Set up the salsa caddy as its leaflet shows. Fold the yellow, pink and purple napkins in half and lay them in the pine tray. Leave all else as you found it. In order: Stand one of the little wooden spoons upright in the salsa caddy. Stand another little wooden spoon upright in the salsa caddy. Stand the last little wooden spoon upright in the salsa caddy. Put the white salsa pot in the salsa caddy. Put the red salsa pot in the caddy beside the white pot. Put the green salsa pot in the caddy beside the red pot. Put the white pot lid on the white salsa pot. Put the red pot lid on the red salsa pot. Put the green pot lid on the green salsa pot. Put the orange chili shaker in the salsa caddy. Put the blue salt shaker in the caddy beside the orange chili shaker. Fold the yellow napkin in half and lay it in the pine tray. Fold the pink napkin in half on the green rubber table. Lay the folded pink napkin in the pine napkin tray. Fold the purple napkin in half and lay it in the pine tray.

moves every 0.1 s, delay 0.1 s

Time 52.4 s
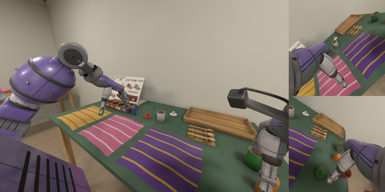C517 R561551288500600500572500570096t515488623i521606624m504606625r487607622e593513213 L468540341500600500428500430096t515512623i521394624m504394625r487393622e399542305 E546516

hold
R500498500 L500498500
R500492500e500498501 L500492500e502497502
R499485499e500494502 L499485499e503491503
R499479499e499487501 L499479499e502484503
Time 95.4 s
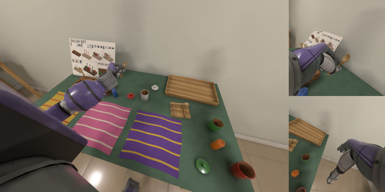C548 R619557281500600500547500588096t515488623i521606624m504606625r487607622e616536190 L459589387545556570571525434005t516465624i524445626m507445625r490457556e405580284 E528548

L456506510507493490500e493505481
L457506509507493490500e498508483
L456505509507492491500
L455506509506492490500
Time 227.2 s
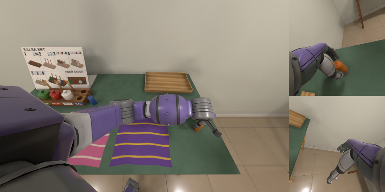C548 R641556264500600500547500588096t515488623i521606624m504606625r487607622e611528173 L571618306500600500413500450051t515486624i524421625m506420626r490460566e476582302 E528548

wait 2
Lt500494500i500505500m500506499
hold
Lt500494500i500505500m500505500
Lt500496500i500505500m500504500
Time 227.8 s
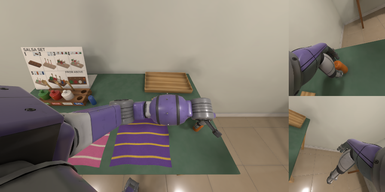C548 R641556264500600500547500588096t515488623i521606624m504606625r487607622e611528173 L571618306500600500413500450041t515482624i524425625m506426625r490460566e476582302 E528548

Lt500496500i500505500m500504500
Lt500496500i500505500m500505500
Lt500496500i500505500m500505500
Lt500496500i500505500m500505500
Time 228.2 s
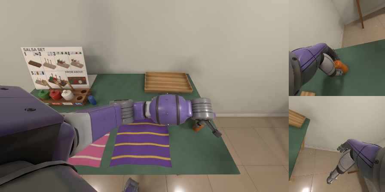C548 R641556264500600500547500588096t515488623i521606624m504606625r487607622e611528173 L571618306500600500413500450031t515477624i524431625m506431625r490460566e476582302 E528548

Lt500501500i500505500m501505500
Lt500496499i500501499m500501499
Lt501489498i499502499m500502499r500499498
Lt501483496i499504499m500504498r500500497
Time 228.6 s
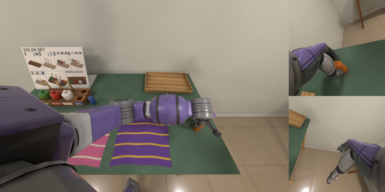C548 R641556264500600500547500588096t515488623i521606624m504606625r487607622e611528173 L571618306500600500413500450029t515478625i524434625m506433625r490460565e476582302 E528548

Li499506499m500506498r500500497
Li499508498m500507497r500500497
Lr500500497
Lr500500497
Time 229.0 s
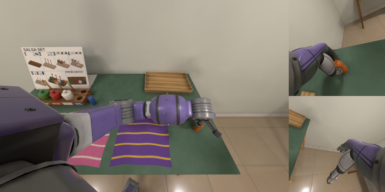C548 R641556264500600500547500588096t515488623i521606624m504606625r487607622e611528173 L571618306500600500413500450027t515475624i524433625m506433625r490460561e475582302 E528548

Lr500499497
L500494500
L500483500e502492507
L500469500r500499498e504487510
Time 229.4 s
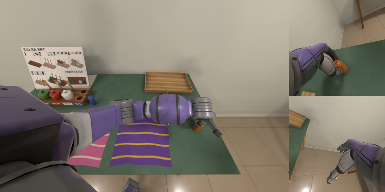C548 R641556264500600500547500588096t515488623i521606624m504606625r487607622e611528173 L571615306500600500413500450027t515475624i524433625m506433625r490459558e476581303 E528548

L499458500e507483511
L494455503500499500500
L484458509500497500500r500499499
L472471516500495500500
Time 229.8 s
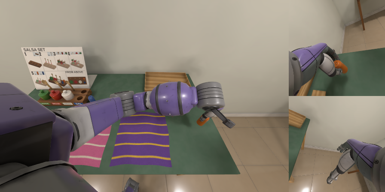C548 R641556264500600500547500588096t515488623i521606624m504606625r487607622e611528173 L568598308501600501414501448027t515475624i524433625m506433625r490458556e476575308 E528548

L462483521500493500500
L458495523499492501500
L457499524499492501500
L456499525500492501500e459498507
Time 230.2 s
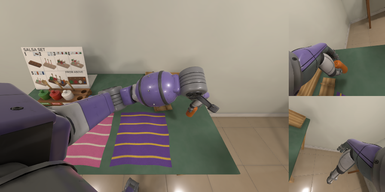C548 R641556264500600500547500588096t515488623i521606624m504606625r487607622e611528173 L553593316501600500420501440027t515475624i524433625m506433625r490457556e466574311 E528548

L457499524500492501500e459496505
L456499524500492500500e458496502
L456500523500492500500e458496500
L456500524500492501500e459494498
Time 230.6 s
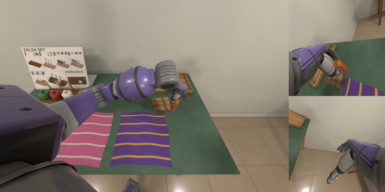C548 R641556264500600500547500588096t515488623i521606624m504606625r487607622e611528173 L532593327501600500428501430027t515475624i524433625m506433625r490457556e443573313 E528548

L457498524500492501500e460491496
L456498524500492500500e459489494
L457500523500492500500e461489493
L458500524500492500500e463487492
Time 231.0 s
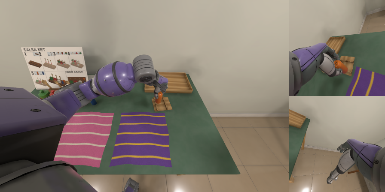C548 R641556264500600500547500588096t515488623i521606624m504606625r487607622e611528173 L513592338500600500437501422027t515475624i524433625m506433625r490457556e426568310 E528548

L458498524500492500500
L456498524500491501500
L457499523500492501500
L456500522500492500500
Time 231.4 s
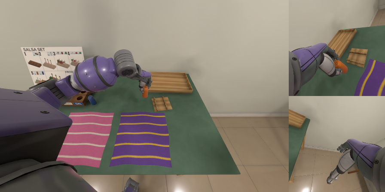C548 R641555264500600500547500588096t515488623i521606624m504606625r487607622e611528173 L494592348500600500447500415027t515475624i524433625m506433625r490457556e410561305 E528548

L455500521500492500500
L454499518500492500500
L453499515500493500500
L453500511500494500500
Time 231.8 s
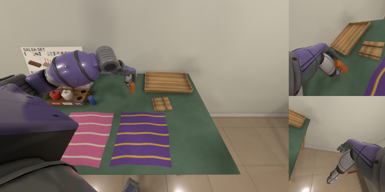C548 R641555264500600500547500588096t515488623i521606624m504606625r487607622e611528173 L474592356500600500457500410027t515475624i524433625m506433625r490457556e396550298 E528548

L452500509500494500500
L452500508500494500500
L451501508500494501500
L452501508500494500500e492451484
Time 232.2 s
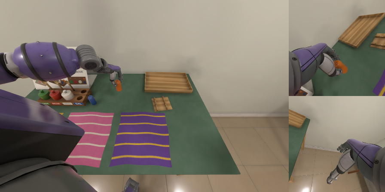C548 R641555264500600500547500588096t515488623i521606624m504606625r487607622e611528173 L456592359500600500465500407027t515475624i524433625m506433625r490457556e388533291 E528548

L450500509500494500500e496457485
L451500508500494500500
L451501507500494500500
L451500508500494500500
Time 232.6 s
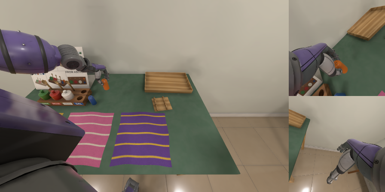C548 R641556264500600500547500588096t515488623i521606624m504606625r487607622e611528173 L434593362500600500473500404027t515475624i524433625m506433625r490457556e386514285 E528548

L451500509500494501500
L451501509500494501500
L451501508500494500500
L451500508500494500500
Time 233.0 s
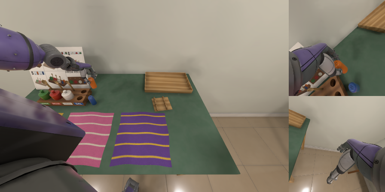C548 R641556264500600500547500588096t515488623i521606624m504606625r487607622e611528173 L410593366500600500483500402027t515475624i524433625m506433625r490457556e387506282 E528548

L451500508500493500500
L457509507500494500500
L466523506500496501500
L477530504
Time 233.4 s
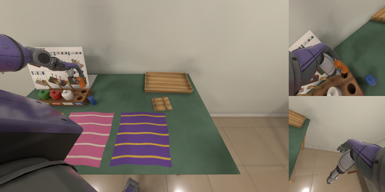C548 R641556264500600500547500588096t515488623i521606624m504606625r487607622e611528173 L392597370500600500491500400027t515475624i524433625m506433625r490457556e385512281 E528548

L489527502
L496517500
L499508499
hold
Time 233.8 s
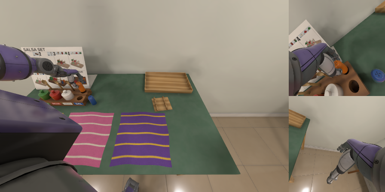C548 R641556264500600500547500588096t515488623i521606624m504606625r487607622e611528173 L389606370500600500491500400027t515475624i524433625m506433625r490457556e384518283 E528548

hold
hold
hold
L500500500
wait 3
L500501500
L501502500
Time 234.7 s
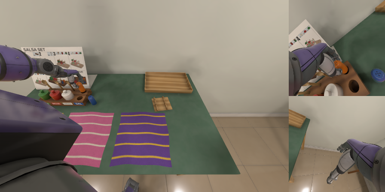C548 R641556264500600500547500588096t515488623i521606624m504606625r487607622e611528173 L389606370500600500491500400027t515475624i524433625m506433625r490457556e384518283 E528548

L501503500
L500504500
L499506500
L500506500
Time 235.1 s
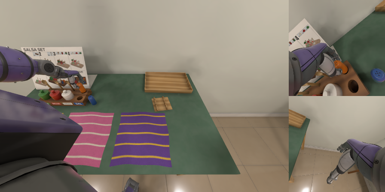C548 R641556264500600500547500588096t515488623i521606624m504606625r487607622e611528173 L389607370500600500491500400027t515475624i524433625m506433625r490457556e384519284 E528548

L500505500
L500504500
L500505499
L500506500
